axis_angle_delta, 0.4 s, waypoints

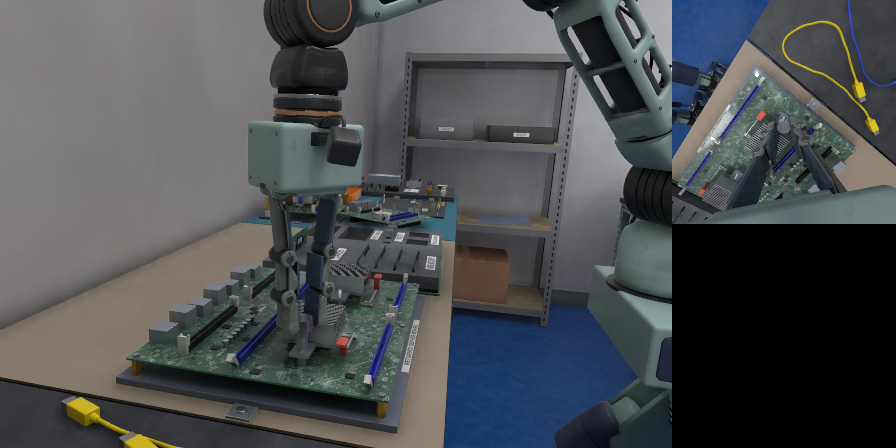R 486 336 64, 1 0 -100, 61 80 0, 21. Base. Camera 354 792 252, 21 -96 -21, -97 -22 3

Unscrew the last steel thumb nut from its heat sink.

position: -0.1 0.0 0.1; rotation: 0.00 0.01 1.00 55.4; gripper: 1.4
